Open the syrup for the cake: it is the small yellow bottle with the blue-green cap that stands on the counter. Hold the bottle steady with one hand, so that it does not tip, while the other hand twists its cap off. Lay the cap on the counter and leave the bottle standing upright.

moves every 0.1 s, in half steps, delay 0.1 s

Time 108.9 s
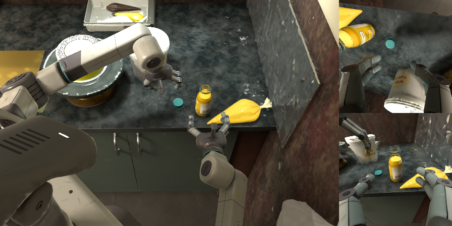C555 R532736405499526597600500501094t500443645i512555647m488555647e526729255 L496731438519594528403522493068t500544646i512458647m488458647e396691396

hold
L500498496
hold
hold
hold
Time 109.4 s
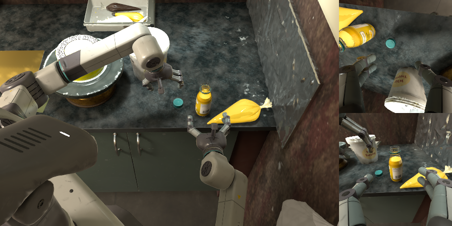C555 R532735405498526597600500502099t500441645i512557647m488557647e526729254 L496730438519594528403522493085t500552645i512450647m488450647e395690396

R501498498
hold
R501498498
hold
hold
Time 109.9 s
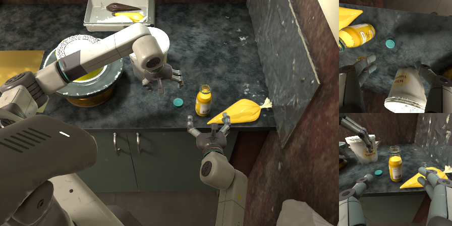C555 R532736405498526597600500502099t500441645i512557647m488557647e526729255 L496730438519594528403522493085t500552645i512450647m488450647e395690396

hold
hold
hold
hold
hold
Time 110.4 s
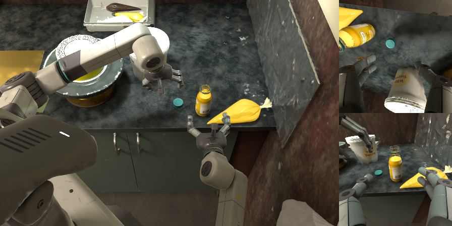C555 R532736405498526597600500502099t500441645i512557647m488557647e526729255 L496730438519594528403522493085t500552645i512450647m488450647e395690396

done
